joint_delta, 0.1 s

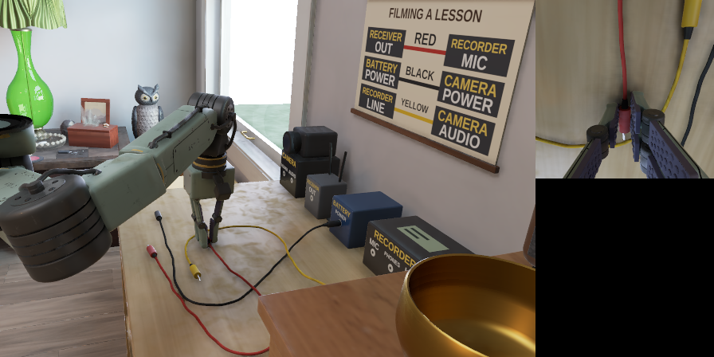R joints 86 99 -73 127 110 -96 -42, 566 -119 823, 1 6 -100, -100 7 0, 12. Torso joints 522. Base. Camera 245 -853 1241, 49 80 -35, 86 -51 5

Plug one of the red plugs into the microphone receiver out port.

R487522506477517503525488 B500500500
